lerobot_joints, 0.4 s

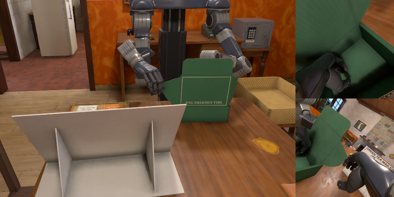R joints 3 21 17 110 38 -83 -38, 528 -193 904, 38 22 -90, 78 44 44, 46, tips 15 16 124, 21 78 125, 4 77 126, -13 78 122, -28 80 109. L joints 14 48 -60 84 32 -96 41, 479 29 781, -36 5 -93, -92 13 36, 21, tips 15 -27 124, 21 -63 124, 4 -65 124, -13 -67 121, -27 -69 109. Torso joints 499. Base. Camera 1436 -325 1304, -90 10 -43, 11 99 0
{"right_j1.pos": 2.9, "right_j2.pos": 20.9, "right_j3.pos": 17.2, "right_j4.pos": 110.0, "right_j5.pos": 38.2, "right_j6.pos": -83.1, "right_j7.pos": -38.4, "right_grip.pos": 48, "right_thumb_x.pos": 14.6, "right_thumb_y.pos": 16.2, "right_thumb_z.pos": 124.2, "right_index_x.pos": 20.9, "right_index_y.pos": 77.5, "right_index_z.pos": 125.3, "right_middle_x.pos": 3.6, "right_middle_y.pos": 77.4, "right_middle_z.pos": 125.7, "right_ring_x.pos": -12.8, "right_ring_y.pos": 77.8, "right_ring_z.pos": 121.8, "right_little_x.pos": -27.9, "right_little_y.pos": 80.0, "right_little_z.pos": 109.5, "left_j1.pos": 13.5, "left_j2.pos": 47.8, "left_j3.pos": -60.3, "left_j4.pos": 84.3, "left_j5.pos": 31.7, "left_j6.pos": -95.7, "left_j7.pos": 41.4, "left_grip.pos": 22, "left_thumb_x.pos": 14.8, "left_thumb_y.pos": -27.2, "left_thumb_z.pos": 124.0, "left_index_x.pos": 20.8, "left_index_y.pos": -62.5, "left_index_z.pos": 124.3, "left_middle_x.pos": 4.1, "left_middle_y.pos": -64.7, "left_middle_z.pos": 124.4, "left_ring_x.pos": -13.0, "left_ring_y.pos": -66.8, "left_ring_z.pos": 121.2, "left_little_x.pos": -27.4, "left_little_y.pos": -68.9, "left_little_z.pos": 108.9, "t1.pos": 499.4, "forward.pos": 0.0, "left.pos": 0.0, "turn_left.pos": 0.0}

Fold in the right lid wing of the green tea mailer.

{"right_j1.pos": -0.7, "right_j2.pos": 14.3, "right_j3.pos": 15.6, "right_j4.pos": 118.0, "right_j5.pos": 36.0, "right_j6.pos": -80.7, "right_j7.pos": -33.5, "right_grip.pos": 48, "right_thumb_x.pos": 14.7, "right_thumb_y.pos": 16.1, "right_thumb_z.pos": 124.2, "right_index_x.pos": 20.8, "right_index_y.pos": 77.6, "right_index_z.pos": 125.3, "right_middle_x.pos": 3.6, "right_middle_y.pos": 77.5, "right_middle_z.pos": 125.7, "right_ring_x.pos": -12.8, "right_ring_y.pos": 77.9, "right_ring_z.pos": 121.8, "right_little_x.pos": -27.8, "right_little_y.pos": 80.2, "right_little_z.pos": 109.4, "left_j1.pos": 13.4, "left_j2.pos": 47.2, "left_j3.pos": -60.7, "left_j4.pos": 82.9, "left_j5.pos": 31.8, "left_j6.pos": -94.9, "left_j7.pos": 41.0, "left_grip.pos": 44, "left_thumb_x.pos": 15.5, "left_thumb_y.pos": -28.0, "left_thumb_z.pos": 124.0, "left_index_x.pos": 22.8, "left_index_y.pos": -88.1, "left_index_z.pos": 127.4, "left_middle_x.pos": 4.1, "left_middle_y.pos": -80.7, "left_middle_z.pos": 129.4, "left_ring_x.pos": -13.1, "left_ring_y.pos": -67.3, "left_ring_z.pos": 121.4, "left_little_x.pos": -27.5, "left_little_y.pos": -69.3, "left_little_z.pos": 108.9, "t1.pos": 498.4, "forward.pos": 0.1, "left.pos": 0.0, "turn_left.pos": 0.0}
